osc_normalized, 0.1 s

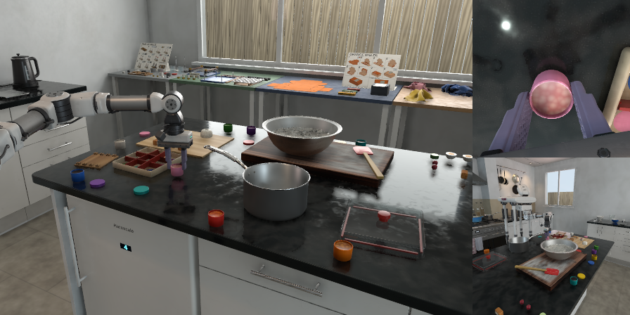R 796 -169 44, 0 -1 -100, -35 94 -1, 42. Base. Camera -189 -990 557, 80 48 -36, 51 -86 0

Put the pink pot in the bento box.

[0.006, 0.013, 0.081, 0.000, 0.000, 0.057, 0.32, 0.000, 0.000, 0.000]
